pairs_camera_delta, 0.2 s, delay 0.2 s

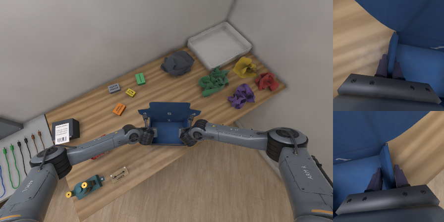R 120 114 885, 7 -5 100, 100 3 -7, 35. L -97 113 898, 1 -4 100, 100 2 -1, 13. Base. Head 0 69. Camera 900, 0 -36 -93

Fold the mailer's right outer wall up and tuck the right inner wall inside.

R: position x=+11 y=+2 z=+2 rotation rx=-0.2 ry=+2.3 rz=-0.2 grip=-17 | L: position x=+0 y=+6 z=+9 rotation rx=+0.1 ry=+0.1 rz=+0.4 grip=-6 | base forward=+0 left=+0 turn_left=+0.0
